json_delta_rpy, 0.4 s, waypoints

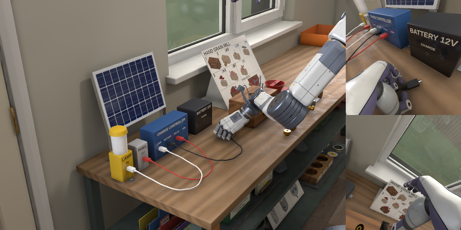R 592 61 511, 0 0 -100, 100 0 0, 96, tips 15 -12 123, 21 106 124, 4 106 125, -13 107 122, -28 104 102. L 534 286 -4, 42 -14 -90, -32 -95 0, 7, tips 18 -31 106, 18 -63 108, 6 -44 74, -10 -41 66, -21 -40 60. Base. Camera -375 1526 751, 64 -66 -39, -73 -68 -4

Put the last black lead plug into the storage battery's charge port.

{"right": {"position": {"x": 0.2, "y": 0.0, "z": -0.2}, "thumb": {"thumb_x": -0.1, "thumb_y": 0.0, "thumb_z": 0.0}}, "left": {"position": {"x": -0.1, "y": 0.0, "z": -2.1}, "rotation": {"roll": 0.0, "pitch": 0.1, "yaw": 0.0}, "grip": 0.02, "thumb": {"thumb_x": -0.9, "thumb_y": -5.0, "thumb_z": -0.1}, "index": {"index_x": 0.0, "index_y": 5.0, "index_z": -0.1}, "middle": {"middle_x": 0.0, "middle_y": -0.1, "middle_z": 0.1}, "little": {"little_x": 0.5, "little_y": 0.0, "little_z": -0.6}}}
